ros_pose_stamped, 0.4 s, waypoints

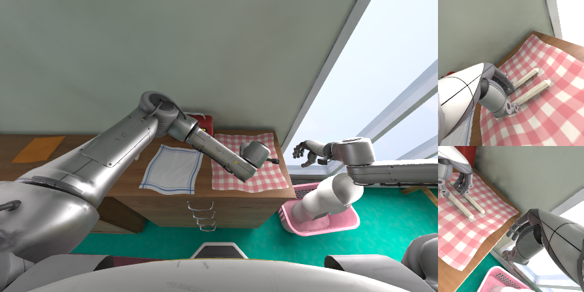R 511 -380 962, -1 4 -100, 97 23 0, 34, tips 14 26 134, 25 76 136, 6 75 135, -11 76 131. L 545 -143 912, 1 7 -100, -100 5 0, 27, tips 15 -29 134, 25 -73 135, 6 -72 135, -12 -73 131. Base. Head 0 50. Camera 137 -9 1528, 63 0 -77, 0 -100 -1
right_pose: {position: {x: 0.5115, y: -0.3795, z: 0.9623}, orientation: {x: -0.622, y: -0.783, z: -0.013, w: 0.016}}
right_gripper: {position: 0.0339}
right_thumb: {thumb_x: 0.0145, thumb_y: 0.0257, thumb_z: 0.1341}
right_index: {index_x: 0.0247, index_y: 0.0761, index_z: 0.1357}
right_middle: {middle_x: 0.0062, middle_y: 0.0754, middle_z: 0.1351}
right_ring: {ring_x: -0.0113, ring_y: 0.0761, ring_z: 0.1314}
left_pose: {position: {x: 0.5446, y: -0.1434, z: 0.9125}, orientation: {x: -0.688, y: 0.725, z: 0.023, w: 0.026}}
left_gripper: {position: 0.0272}
left_thumb: {thumb_x: 0.0150, thumb_y: -0.0289, thumb_z: 0.1340}
left_index: {index_x: 0.0248, index_y: -0.0725, index_z: 0.1353}
left_middle: {middle_x: 0.0063, middle_y: -0.0722, middle_z: 0.1351}
left_ring: {ring_x: -0.0115, ring_y: -0.0727, ring_z: 0.1312}
base: {forward: 0.0000, left: 0.0000, turn_left: 0.000}
head: {pan: 0.000, tilt: 0.880}

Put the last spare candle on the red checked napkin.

right_pose: {position: {x: 0.5119, y: -0.3785, z: 0.9628}, orientation: {x: -0.622, y: -0.783, z: -0.013, w: 0.016}}
right_gripper: {position: 0.0338}
right_thumb: {thumb_x: 0.0146, thumb_y: 0.0262, thumb_z: 0.1339}
right_middle: {middle_x: 0.0061, middle_y: 0.0754, middle_z: 0.1351}
right_ring: {ring_x: -0.0113, ring_y: 0.0762, ring_z: 0.1314}
left_pose: {position: {x: 0.5700, y: 0.0103, z: 0.9425}, orientation: {x: -0.567, y: 0.823, z: 0.018, w: 0.029}}
left_gripper: {position: 0.0273}
left_thumb: {thumb_x: 0.0148, thumb_y: -0.0288, thumb_z: 0.1338}
left_index: {index_x: 0.0248, index_y: -0.0726, index_z: 0.1353}
left_middle: {middle_x: 0.0063, middle_y: -0.0721, middle_z: 0.1351}
left_ring: {ring_x: -0.0115, ring_y: -0.0731, ring_z: 0.1311}
base: {forward: -0.0001, left: 0.0000, turn_left: 0.000}
